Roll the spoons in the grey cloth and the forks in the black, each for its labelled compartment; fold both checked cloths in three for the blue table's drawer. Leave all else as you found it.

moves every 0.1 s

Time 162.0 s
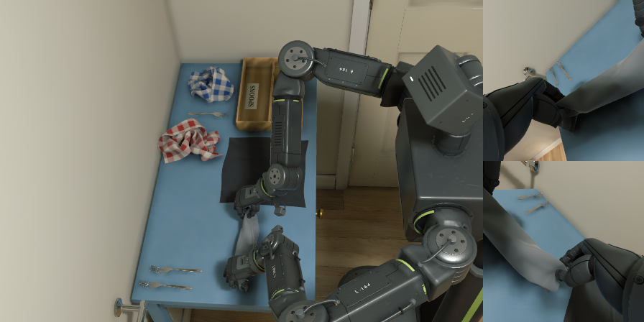C553 R476832450495600501401494509000t514535603i519548606m503546605r489540602l476542592e516747508 L471832404495600501599505491000t514462601i518450605m503449604r489454603l477452592e509754336

R514507499500500502500 L514507499500500503500
R514507499500500502500 L514507499
R515507499500500503500 L514506499500500502500
R515506499500500503500 L515507499500500502500
R515506499500500503500 L515507499500500503500
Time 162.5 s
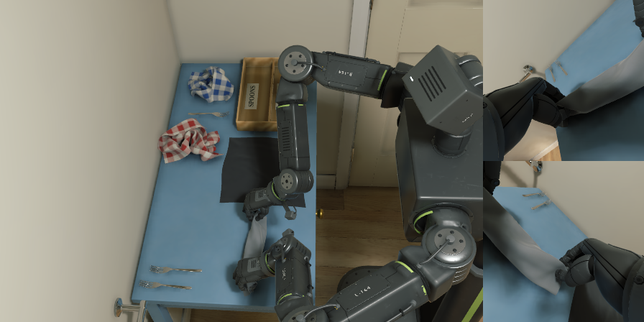C553 R482835449491600501401491509000t514535603i519548606m503546605r489540602l476542592e516750509 L477836404491600501599509491000t514462601i518450605m503449604r489454603l477452592e510757335

R515506499 L515506499500500503500e501507499
R514506499500500502500e498504495 L514506499500500503500e501507499
R513506499500500502500e497501493 L514505499e501506499
R512505499500500502500e497501493 L512505499500500502500e501506500
R511504499500500502500 L511504499e501505500
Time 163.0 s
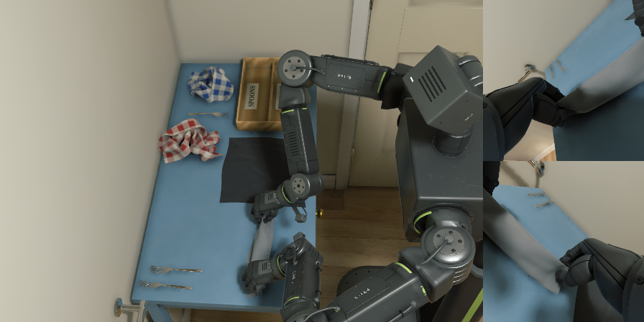C553 R487838449488599501401488509000t514536603i519548606m503546605r489540602l476542592e515752507 L482838403488599501599512491000t514462601i518450605m503449604r489454603l477452592e510760335

R508503499 L508504499e500503501
R506502500501500501500 L506502500500500501500
hold
L502500500
hold
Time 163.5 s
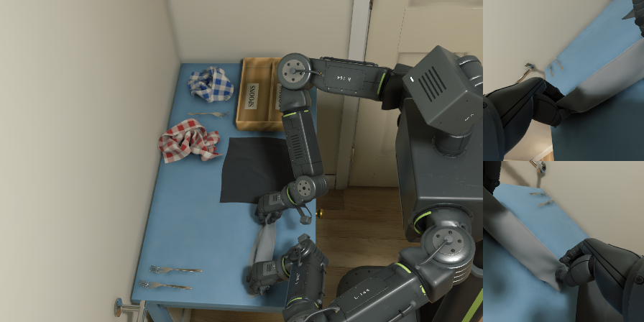C553 R489839448486599502401486509000t514536603i519548606m503546605r489540602l476542592e515753506 L484839403486599501599514491000t514462601i518450605m503449604r489454603l477452592e510761335

hold
hold
Rt500512495i498490496r500501500 L501499500
Rt500505498i498494497m500499499r500504500l500504500 Lt501491497
R501499500499500499500t499495501i499501499m500503500r500508500l500508500 L501499500500500499500t500495499i500507498m500501500r500499500l500499500
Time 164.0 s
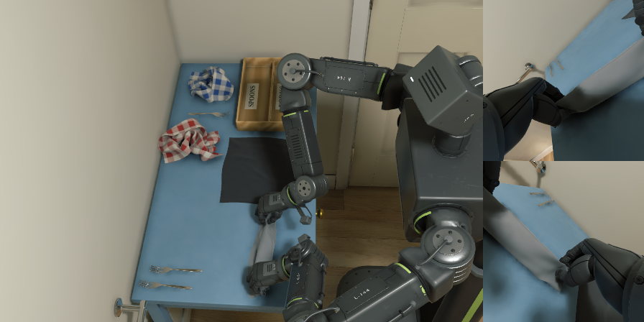C553 R489839448486599502401486509000t514535603i518548606m503546605r489541602l476543592e515753506 L484839403486599501599514491000t514462601i518450605m503449604r489454603l477452592e510761335

R501498500499500498500t499494501i499502499r500508500l501506500 L501499500500500498500t499505501i500501499m500499500r500495500l500495500
Rt499488501i500507499m500508500r500506499l500508500 L500498500500500497500t499512503i500497500m500497501r500493500l500494500
R500497500500500497500t499494501i500504500m500503500r500505500l500505500 L500498500500500497500t499512502i500498500m500498501r500495500l500495500
R500497500500500497500t500492500i500507500m500507500r500508500l500507500 Lt500513502i500493501m500495501r500493500l500493500
R500497500500500497500t500497500i500503500m500503500r500506500l500505500 L501498501500500498500t500505500i500497500m500498500r500497500l500497500
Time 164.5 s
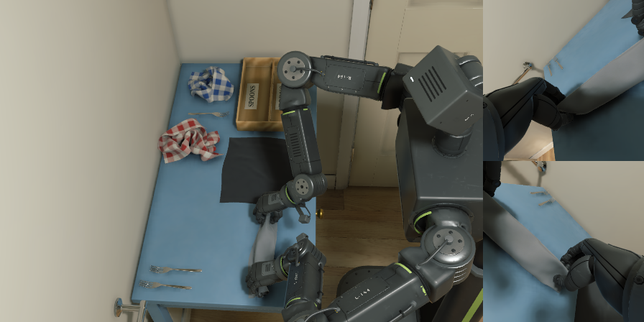C553 R489839448490599501401490509015t512525604i518553605m503553605r489552602l477554592e515752507 L484839403490599501599510491015t513474604i518447605m503446605r489447603l477445592e510760334

R500497501500500498500t500494500i500506500m500506500r500508500l500508500 L501498501499500498500t500507500i500494500m500494500r500494500l500493500
R501497501500500498500t500498500i500502500m500502500r500503500l500504500 L501498501499500497500t500501500i500499500m500499500r500499500l500498500
R501497500500500498500t500494500i500506500m500506500r500507500l500507500 L500497500t500506500i500494500m500494500r500494500l500493500
R502497500500500498500t500497500i500502500m500502500r500502500l500502500 L500497500500500497500t500502500i500498500m500498500r500498500l500498500
R501496499500500498500t500493500i500507500m500507500r500507500l500507500 L500496500t500507500i500493500m500493500r500493500l500493500
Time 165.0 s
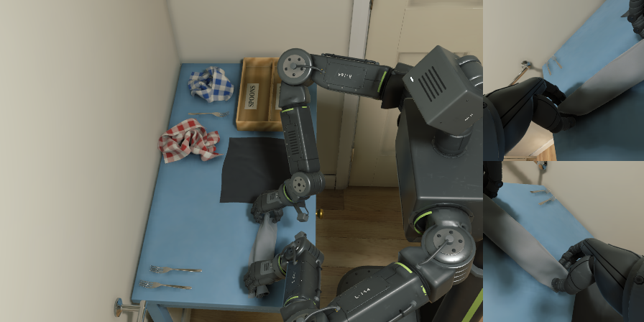C553 R489838448493600501401493509029t512519604i518560605m503560605r489561602l476562592e515751507 L484838403493600500599507491028t513481604i518440605m503440605r489440603l477437592e510759334

R501496500499500497500t500497500i500502500m500502500r500502500l500502500 L500496500500500498500t500502500i500498500m500498500r500498500l500499500
R501496500t500493500i500507500m500507500r500507500l501506500 L500495500500500498500t500507500i500493500m500494500r500493500l500494500
R502496500500500498500t500497500i500502500m500502500r500502500l500502500 L500495500500500497500t500502500i500498500m500499500r500499500l500499500
R502496499500500498500t500493500i500507500m500507500r500507500l501504500 L500496500t500507500i500493500m500493500r500493500l500493500
R502496499500500498500t500498500i500502500m500502500r500502500l500502500 L500496500500500498500t500502500i500499500m500498500r500499500l500499500
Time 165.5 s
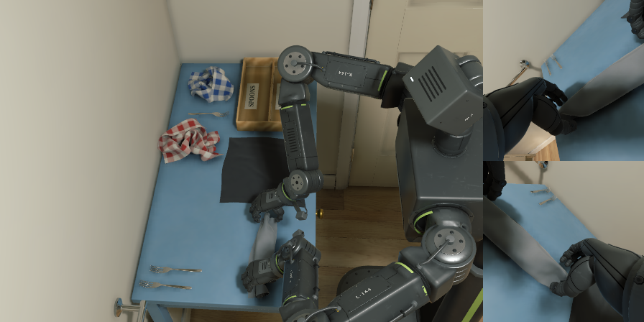C553 R489836448497600500400496509042t512512604i518566605m503566605r489567602l477568592e515749508 L484837403497600500600503491040t512487604i518434605m503435605r489434603l477432592e510758334

R502496499500500498500t500493500i500507500m500507500r500507500l500507500 L500496500500500498500t500507500i500494500m500493500r501493499l500494500
R502496500500500498500t500498500i500501500m500502500r500501500l500503500 L500496500t500502500i500499500m500499500r501498499l500499499
R502496500t500493500i500506500m500507500r500506500l501504500 L500496500499500498500t500507500i500493500m500493500r500493500l500494499
R501497500500500499500t500498500i500501500m500501500r500501500l500501500 Lt500502500i500498500m500498500r500499500l500499499
R501498500500500499500t501493500i500507500m500506500r500507500l500505499 L501497501t500507500i500493500m500493500r500494500l500494499
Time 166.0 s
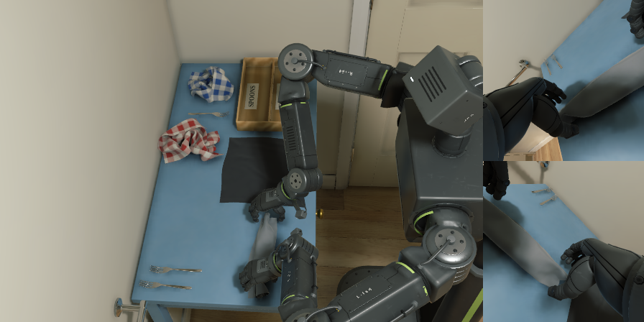C553 R490835448499600500400499509056t512505604i518573605m503574605r489573602l477574592e515748508 L484835403500600500600500491054t512494604i518427606m503427605r490427602l476425592e510756334

Rm500505500r500506500l500505498 Lt500506500i500494500m500494500r500494500l501496498
R501499500i500505500 Ll500495498
Rt500498500 Ll500497499
R501499500l499503499
hold
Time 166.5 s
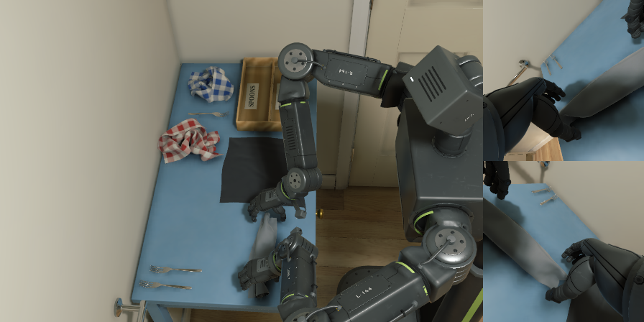C553 R490835448500600500400500509066t513500604i518578605m503578605r489579602l478577591e515747508 L484835403500600500600500491065t512500605i518422606m503422605r489421602l476420590e510756334

hold
R500501500t500501500i500499500m500499500r500498500l499500500 L499501500t501498500m500501500r500501500l500501501
R500504499500500501500t500503500i500497500m500497500r500497500l500498501 L498503500500500501500t501493501i500503500m500502500r500502500l500502501
R500507498t500506500m500499500 L497506500t500499500i500499500m501500500
R500509498500500502500t500502500m500498500l501499500 L497508500t500493500i500503500m500502500
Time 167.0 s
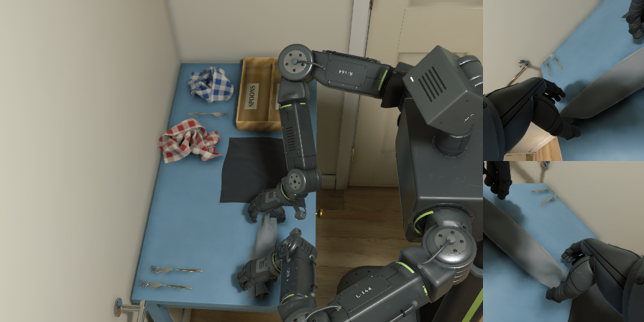C553 R490836448499600500400499509061t513503604i518576605m503577605r489577602l476578591e515748507 L483836403499600500600501491060t513496605i518423606m503423605r490423602l477422591e510757334

R500510499 L498509501501500501500t500502500i500501500m500501500
R500510500 L499509501t500496500i500503500m500502500e498503505
R501510500 L500509500500500501500t500504500i499500500m500501500e498503504
R501510500 L501509500i500499500m500500499
R501508500 L502508500i500499500m500499500
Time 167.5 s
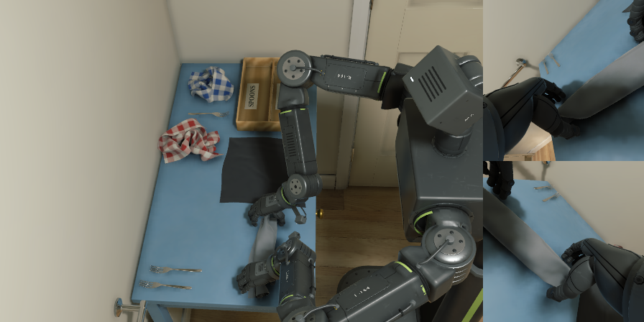C553 R489840447498600500400498509060t513503604i518576605m503576605r489576602l478575592e515752506 L482840403498600500600502491060t513496605i517424606m503424605r490423602l477422591e510759336

R501506501 L501506500m500499500
hold
hold
R501502500
hold
L501502500t500500499
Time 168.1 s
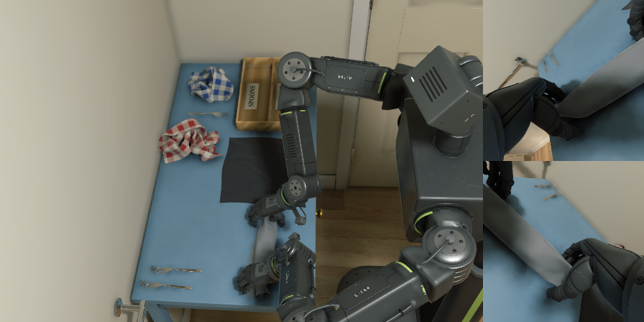C553 R489841447498600500400498509060t513503604i518576605m503576605r489576602l478575592e515753506 L482841403499600500600501491062t513498605i518424606m503423605r490423602l477422591e509759336

hold
Rt500504500i500498500m500499500r500497500l499501500 Li500499500r500503500l500502501
Rt500511500i500494500m500497500 Lt500491501i500504500m500504500
Rt501518499i500491500m500495500 Lt501482500i500509500m500507500r500502500
Rt501518499i500492500 Lt501476499i500512500m500508500
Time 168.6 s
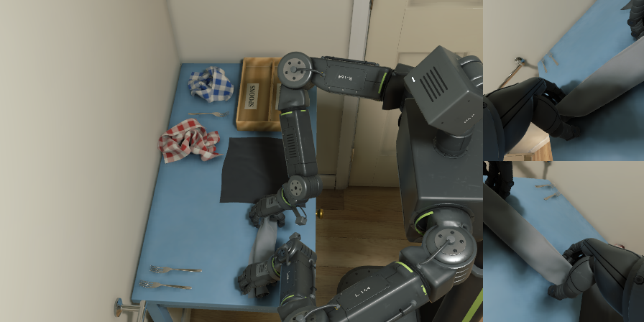C553 R490841447499600500400498509048t513510604i518569605m503572605r489574602l477575592e515753506 L483841403499600500600501491053t513494605i518429606m503428605r490425602l476424591e510759336

Rt501520498i500491500m500494500r500498500l500498500 Lt501476498i500510500m500507500r500506500l500506500
Rt500494500i500503500m500499500l500499500 Lt500503500i500497500m500499500r500502500l500502500
Rt499488501r500498500 Lt500513500
Rt499483501i500508500m500502500l500499500 Lt499519500i500491499m500497500r500499500l500498500
Rt499484501l500499500 Lt499518500i500495499
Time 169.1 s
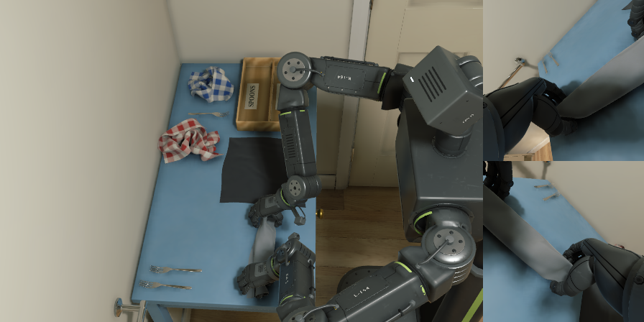C553 R489841447498600500400498509045t513513604i518571605m503571605r489572602l477573592e515753506 L482841403498600500600502491047t513488604i518428605m503428605r490428602l476426592e509759336

R501499500t499485500i500501500 L501499500t499516500i500499500
Rt499487500
Rt500490499
Rt500501500 Lt500498500i500501500
Rt501507500 Lt500493501
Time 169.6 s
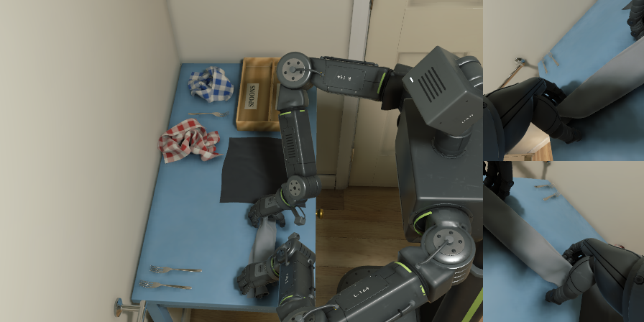C553 R489841447498600500400498509058t512500604i518571605m503571605r489572602l477573592e515753506 L482841403498600500600502491059t512500604i518428605m503428605r490428602l477426592e510759336

Rt500508500 Lt500492501
Rt500502500i500499500l500499500 Lt500497500
Rt500504500i500495500m500495500r500495500l500495500 Lt500496500i500505500m500505500r500505500l500505500
R501499500t500506500l500495500 L501498500t500496500
R501497500i500495500m500495500r500495500l500495500 L501497500t500495500i500505500m500505500r500505500l500504500
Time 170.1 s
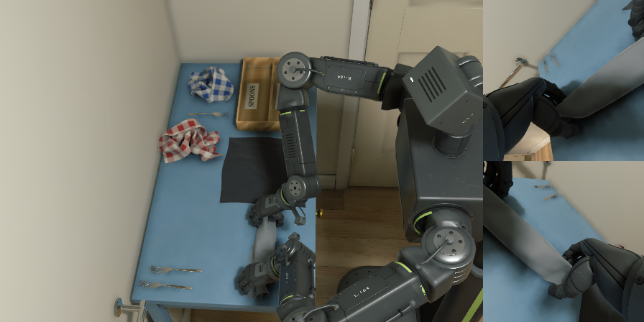C553 R489841447498600500400498509045t513509604i518567605m503567605r489567602l477568592e515753506 L482841403498600500600502491047t512493605i518433605m503433605r490432602l477431592e510759336

R501494500t500506500i500495500m500495500r500495500l500495500 L501495500t500496500i500505500m500505500r500505500l500504500
R501492500t500505500i500495500m500495500r500495500l500495500 L501493500t500496500i500505500m500505500r500505500l500504500
R501491501t500505500i500495500m500495500r500495500l500495500 L501491500t500496500i500505500m500505500r500505500l500504500
R501491501t500504500i500495500m500495500r500495500l500495500 L501490500t500495500i500505500m500505500r500505500l500504500
R501490500t500504500i500495500m500495500r500495500l500495500 L501490500t500495500i500505500m500505500r500505500l500504500
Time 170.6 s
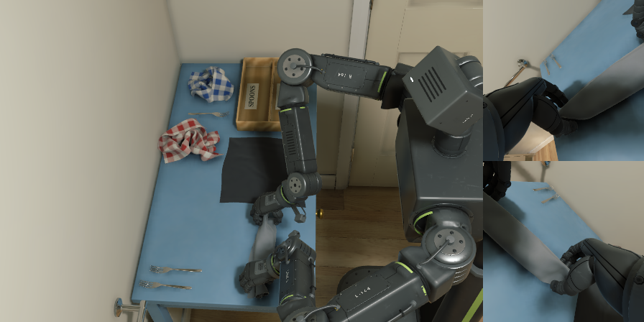C553 R489838447498600500400498509031t513516604i518560605m503560605r489560602l477561592e515751507 L482838403498600500600502491034t512486605i518440605m503440605r490439602l477436592e510758335

R500488500t500504500i500495500m500495500r500495500l500495500 L501488500t500495500i500505500m500505500r500505500l500504500
R500485500t500504500i500495500m500495500r500495500l500495500 L500485500t500495500i500505500m500505500r500506500l500505500
R498482500t500504500i500495500m500495500r500495500l500495500 L500481501t500495500i500505500m500505500r500506500l500505500
R497479500500500499500t500504500i500495500m500495500r500495500l500495500 L500478501500500499500t500495500i500505500m500505500r500506500l500505500e500485498
R496477500t500504500i500495500m500495500r500495500l500495500 L499476501t500495500i500506500m500505500r500506500l500505500e500483498
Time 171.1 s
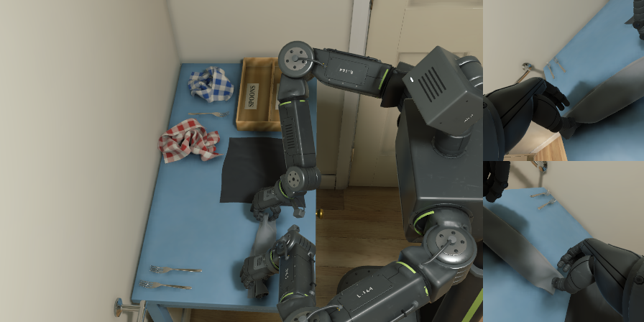C553 R488831447498600500400498509018t513522604i518552605m503552605r489553602l477553592e515746508 L482831403499600500600501491019t513479605i518447605m503447605r490448602l476444592e510754334

R496477500t500504500i500495500m500495500r500495500l500495500 L499477500t500495500i500506500m500505500r500506500l500506500e500482497
R496479501500500499500t500504500i500495500m500495500r500495500l500495500 L499480500500500499500t500495500i500506500m500505500r500506500l501506500
R497484500t500504500i500495500m500495500r500495500l500494500 L499484500t500494500i500506500m500505500r500506500l501506500
R498489500t500505500i500494500m500495500r500495500l500495500 L500489500t500494500i500506500m500505500r500506500l500506500
Rt500505500i500495500m500495500r500495500 Lt500494500i500505500m500505500l500506500
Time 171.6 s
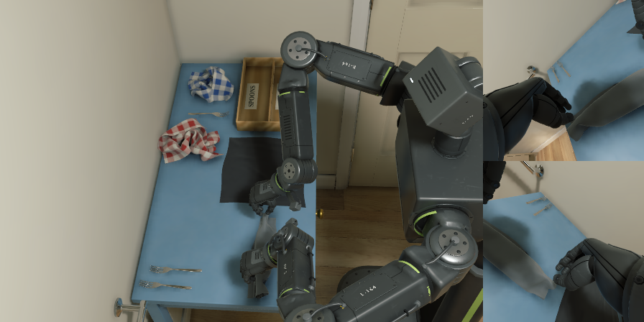C553 R486824447500600500400500509005t513528604i518545606m503545605r489545602l476545592e517740509 L481824403500600500600500491004t513471605i518456606m503455605r490457603l477453592e511748332

Rt500505500 Lt500494500m500504500
Rt500505500 Lt500494500m500503500
Rt500505500 Lt500494500
Rt500505500i500499500 Lt500493498i500504499m500502499
Rt500499500i500504500m500505500r500505500l500505500 Lt501492497i499505498m500502499
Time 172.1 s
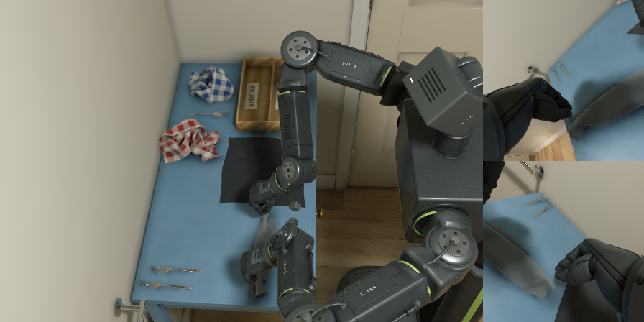C553 R486824447500600500400500509000t513534605i518543606m503542605r489543602l476544592e517740509 L481824403500600500600500491000t512465605i518457606m503458605r490458603l477456592e511748332

Rt500497500m500506500r500506500 Lt501496497i499503499m500500499r500498500l500498500
R502500500i500506500l500505500 Lt500501499i500497500m500496500r500495500l500496500
Ri500504500r500503500 Lt500504500i500494500m500493501r500494500l499494500
L501500500t500504501m500494501r500495500l500495500
Lm500496500r500497500
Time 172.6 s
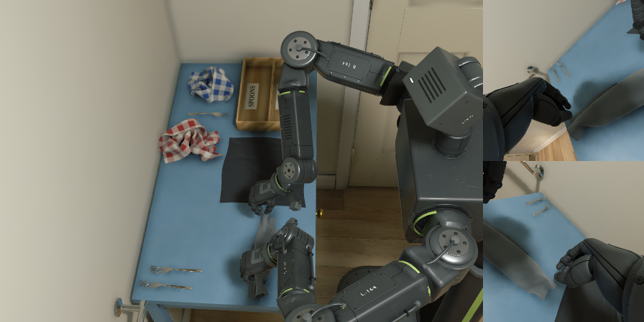C553 R487824447500600500400500509006t513530605i518548606m503548605r489549602l476550592e517740509 L481824403500600500600500491003t512468604i517453605m503452606r490452602l477450592e511748332

Rl501501500
hold
Rt500497500i500502500m500503500r500503500l500503500 Lt500503500i500498500m500498500r500497500l500498500
R501500500l500503500 L501500500i500497500m500497500l500497500
R501501500i500502500l500502500 L501501500i500498500m500498500l500498500
R502502500t500496500i500504500m500504500r500503500l500504500 L501502500t500504500i500496500m500496500r500496500l500496500
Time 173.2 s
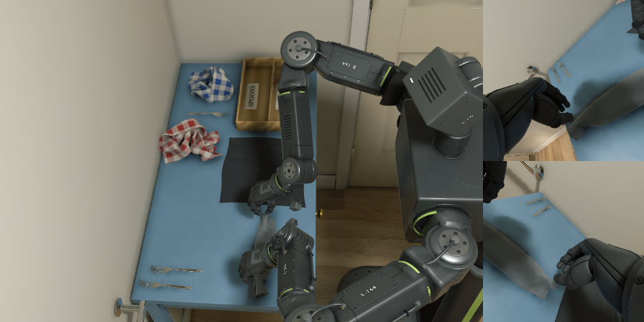C553 R487824447500600500400500509011t513528605i518551606m503551605r489552602l477553592e517740509 L481824403500600500600500491010t512472605i517449606m503449605r490449602l477447592e511748332

R502503500t500498500i500503500m500502500l500502500 L502502500t501502500i500498500m500498500r500498500l500498500
R503503500t500495500i500505500m500505500r500505500l500505500 L502503500t501506500i500494500m500494500r500494500l500495500
R503503500t500498500i500502500m500502500r500502500l500502500 L502503500t500502500i500498500m500498500r500498500l500498500
R503504500t500494500i500506500m500506500r500506500l500506500 L502504500t500506500i500494500m500494500r500494500l500494500
R503505500t500498500i500502500m500502500r500502500l500502500 L502505501t500502500i500498500m500499500r500499500l500498500
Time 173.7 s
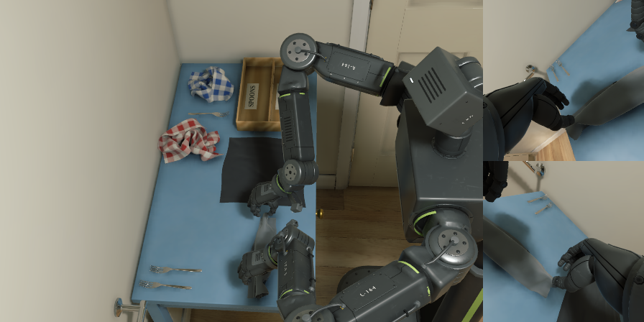C553 R487826447500600500400500509022t513522605i518557606m503557605r489557602l477559592e516741509 L481826403500600500600500491022t513478605i517443605m503443605r490443602l477441592e511749332

R503505500500500501500t500494500i500506500m500506500r500506500l500506500 L502505501500500501500t500507500i500493500m500493500r500493500l500493500
R503505500t500498500i500501500m500502500r500501500l500501500 L502505500t500502500i500499500m500499500r500499500l500499500
R503505500t500493500i500507500m500507500r500506500l500506500 L502505500t500507500i500494500m500494500r500494500l500494500
R504506500t500498500i500501500m500501500r500501500l500501500 L502506500t500501500i500499500m500499500r500499500l500499500
R503507500t500494500i500506500m500506500r500506500l500506500 L502507500t500506500i500493500m500493500r500493500l500493500
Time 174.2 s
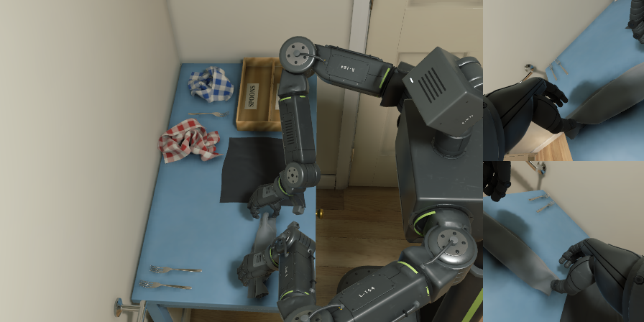C553 R488828447499600500400499509033t512516605i518562606m503562605r489562602l477564592e516743509 L482828403499600500600501491033t512484605i518438606m503438605r489437603l477436592e510751333

R503507500t500499500i500501500m500501500r500502500l500502500 L502507500t500501500i500499500m500499500r500499500l500499500
R503507501t500493500i500507500m500507500r500507500l500507500 L502507500t500507500i500494500m500494500r500494500l500494499
R503507501500500501500t500498500i500501500m500501500r500501500l500501500 L502507500500500501500t500502500i500499500m500499500r500499500l500499499
R503507501t500493500i500506500m500506500r500506500l500506500 L502507500t500507500i500494500m500493500r500494500l500493500
R502507500t500498500i500501500m501501500r500501500l501501500 L501507500t500501500i500499500m500498500r500498500l500499500
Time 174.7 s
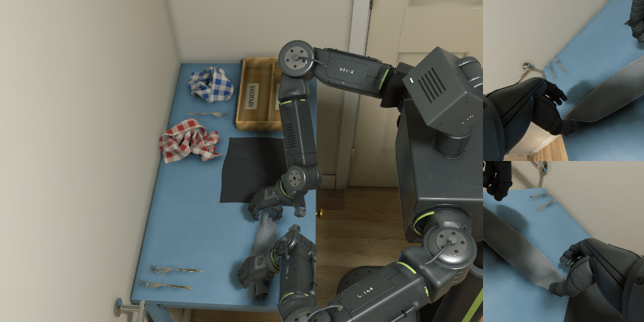C553 R489831447498600500400498509046t512510605i518568606m503568606r489569602l476571592e516746508 L482832403498600500600502491046t512490605i518432606m503431605r489431603l476428592e510754333

R501507500t500493500i500507500m501507500r500507500l501504500 L501507500t500507500i500493500m500493500r500493500l500494500
R501508500t500494500i500507500m500507500r500507500l501503499 L501507500t500507500i500492500m500493500r500493499l501495498
R501509500 L501508500
R501510500l500503499 L501510500e499505503
R501512500 L501512500e499507504
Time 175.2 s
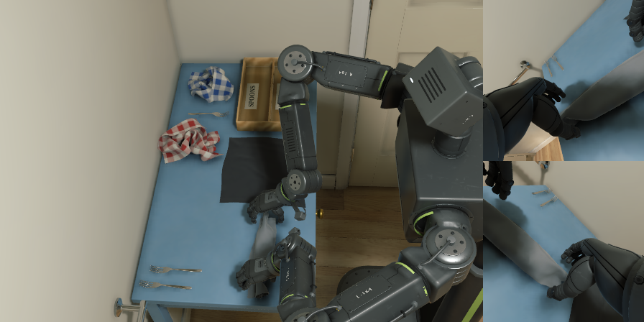C553 R489835447498600500400498509059t512504605i518575606m503576606r489576602l478574592e515749507 L482835403498600500600502491061t512497605i518423606m503424605r489424602l478425592e510756334

R501513500 L501514500l499497499e498506505
R501514500 L502515500
R501513500 L501513500
R501511500 L501510500
R501508500l500501500 L501507500
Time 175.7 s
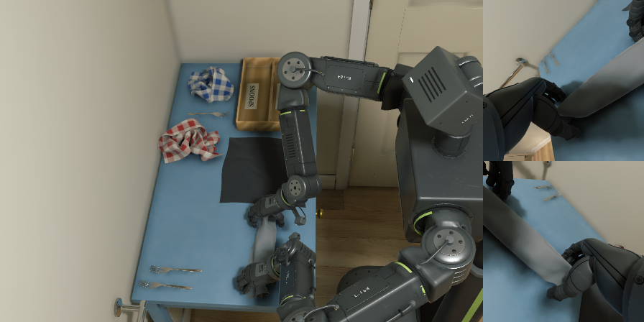C553 R489841447498600500400498509060t512504605i518576606m503576605r489576602l477577591e515753506 L482841403498600500600502491061t512497605i518423606m503424605r489424602l477424591e510759335

hold
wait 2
Rt501499500i500501500l500498501 Lt501502500i500499500m500501500r500501500l499500500
Rr500497500 Lr500502500
Rt501506500i500498500m500498500 Lt501495500i500502500m500502500
Rt501514500i499493500m500496500 Lt501487500i500507500m500504500l500499500
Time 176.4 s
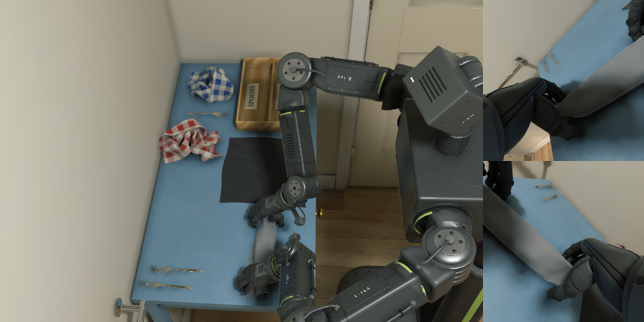C553 R489841447499600500400499509060t512504605i518576606m503576605r489574602l477575592e515753506 L482841403499600500600501491061t512497605i518423606m503425605r489425602l477426592e510759336

Rt502522498i499489500m500494499 Lt501479499i500511500m500505500
Rt502523497i500490499m500494499 Lt501478498i500510500m500506499
Rt500499500i500501500m500499500 Lt500502500i500499500m500501500r500501500
Rt499489501i500504500m500500501r500497500l499500500 Lt500509500i500496500r500503500l500502500
Rt499483501i500506500r500498500l500499500 Lt500514500
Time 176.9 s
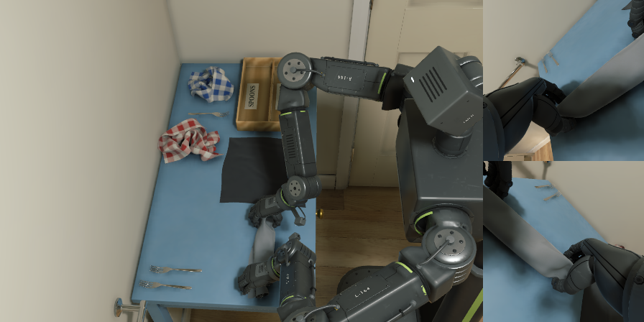C553 R489841447498600500400498509039t513519604i517569606m503571605r489573602l477575592e515753506 L482841403499600500600501491042t513484604i518430606m503429605r489426602l477425592e510759336

Rt499483500 Lt500514499
Rt499484500 Lt500512499
Rt500487500l500501499 Lt500509500
Rl500501500
Rt501500500i500498500l499502499 Lt500493501i500502500m500502500r500505500l500505500
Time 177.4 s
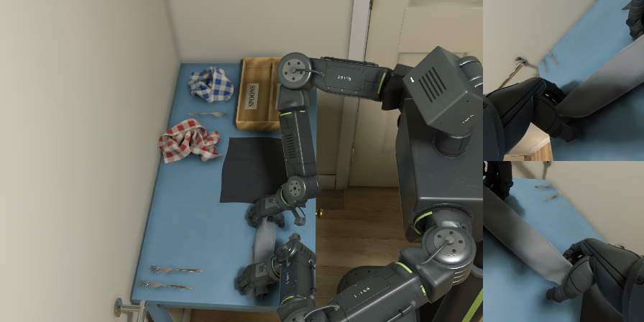C553 R489841447498600500400498509058t512501604i517571605m503571606r489571602l478571593e515753506 L482841403498600500600502491057t513498604i518428606m503428605r489428602l477427592e510759336

Rt501514500i500494500m500497499l499502499 Lt501483500i500506500m500504500
Rt501523499i500491500m500495499r500497500l499499499 Lt501474498i500510499m500506499
Rt501527498i500490499m500494499r500494500l500497499 L500501500i500510499m500505499r500502500l500502500
Rt501524497i500491499m500493500r500492500l500495499 Lt500503500i500498500m500499500r500498500l500498500
Rt500495500i500505500m500501500r500499500l500501498 Lt499514501i500494500
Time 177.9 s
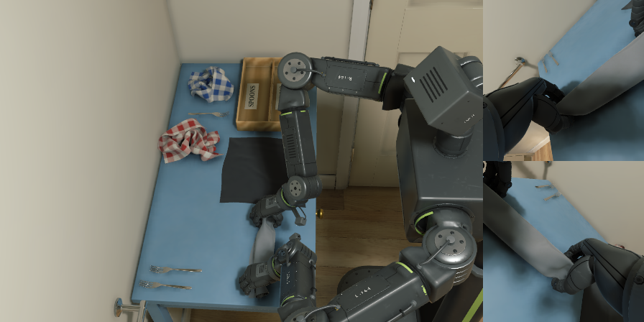C553 R489841447498600500400498509027t513523603i517560604m503565605r489566602l478567593e515753506 L482841403498600500600502491027t513476603i518438605m503434604r489433602l477432592e510760336

Rt499485501i500509501m500503501r500502500 Lt499519501i500492500
Ri500511501m500505501 Lt499516500i500496500
Rt499486501i500507500 Lt499513500i500499500
R501499500t499489501i501504500 L501499500t499510500
Ri501500500 Lt500506500
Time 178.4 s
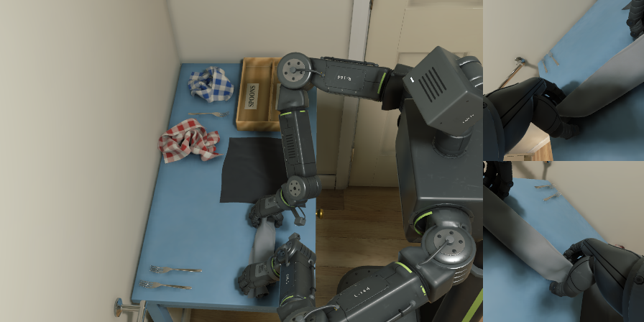C553 R489841447498600500400498509046t513511604i518571605m503568606r489568602l477570591e515753506 L482841403499600500600501491051t512495604i518431605m503431605r489431602l477430592e510759336

R501500500t500492500i500498500 Lt500503500
Rt500496500i500497500 Lt500496500
Rt500499500 Lt500493500
Rt500501500i500499500 Lt500493500
Rt500502500
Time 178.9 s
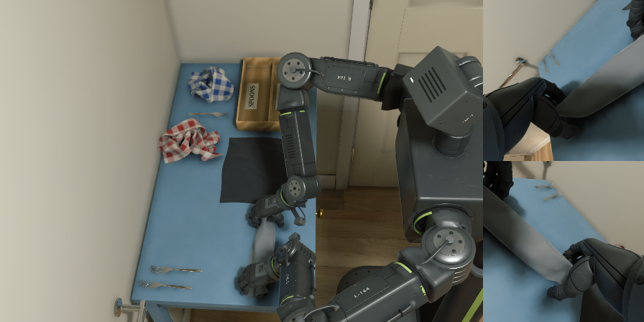C553 R489841447498600500400498509051t512505605i518568605m503568606r489568602l477570591e515753506 L482841403498600500600502491049t512493604i518431605m503431605r489431602l477430592e510759335

Rt501500500r500501500l500501500 Ll500499500
Rt501505500i500497500m500498499r500495500l500495500 L501500500
R501502501t501513499i500493499m500496499r500494500l500494500 L500501500l500501500
Rt501518499i499491499m500495499 Lt500497500i500501500r500502500l500502500
Rt501522497i499489498m500493499r500495500l500496500 L500501501t501490500i500505500m500502500l500502500
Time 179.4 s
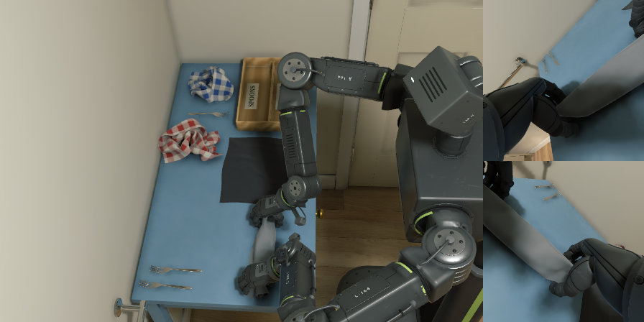C553 R489841447498600500400498509036t513514604i517561604m503564605r489563602l477564591e515753506 L482841403498600500600502491047t512491604i518431605m503431605r489432602l477431592e510759336

R501502501t501519497i500490499m500492499r500494500l500495500 Lt501482498i500509499m500505499
Rt500494501i500507501m500503501r500504500l500504500 Lt502477496i500511499m500506499r500505500l500505500
Rt499485502 L500501500t500503500i500498500m500501500r500500501l500501500
Rt499483502i500513502m500508502 Lm500498501l500499500
Rt499486501i500507501m500505501 Li500492501r500498500
